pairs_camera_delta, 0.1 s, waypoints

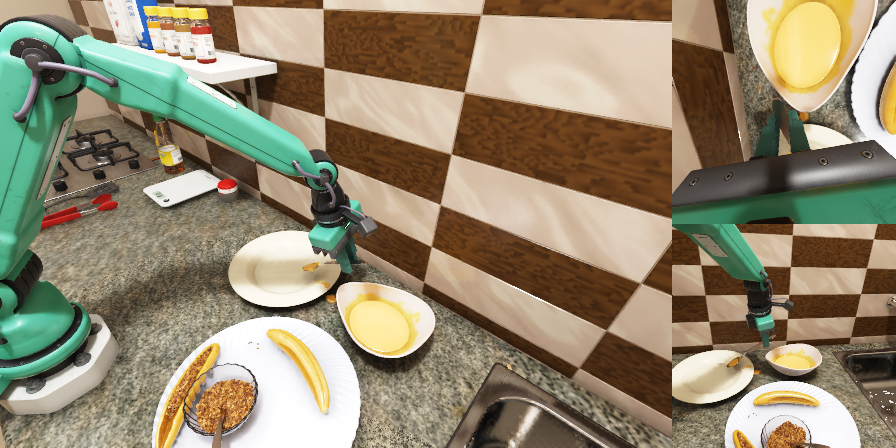R 27 78 663, 25 75 61, -52 64 -57, 14. Camera 558, 0 -82 -57

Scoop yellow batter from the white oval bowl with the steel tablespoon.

position x=-10 y=+6 z=+20 rotation rx=+0.4 ry=-0.2 rz=-2.3 grip=-14
